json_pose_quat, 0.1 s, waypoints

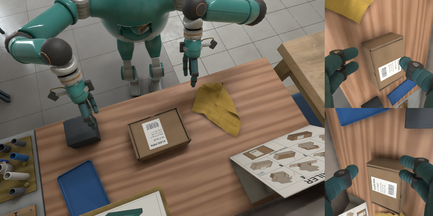R 650 -158 1023, 49 12 -87, -84 -20 -50, 59, tips 0 -39 145, 12 38 146, -12 37 146. L 528 196 1017, 50 0 -87, 87 0 50, 59, tips 0 39 146, 12 -37 147, -12 -38 147. Base. Camera 878 43 1646, -36 5 -93, 11 99 1
{"right": {"position": [0.650, -0.158, 1.023], "rotation": [0.204, -0.758, 0.599, -0.160], "gripper": 0.059, "thumb": [0.000, -0.039, 0.145], "index": [0.012, 0.038, 0.146], "middle": [-0.012, 0.037, 0.146]}, "left": {"position": [0.528, 0.196, 1.017], "rotation": [0.181, 0.684, 0.682, 0.184], "gripper": 0.059, "thumb": [0.000, 0.039, 0.146], "index": [0.012, -0.037, 0.147], "middle": [-0.012, -0.038, 0.147]}, "base": [0.000, 0.000, 0.000]}

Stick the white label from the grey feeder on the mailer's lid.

{"done": true}
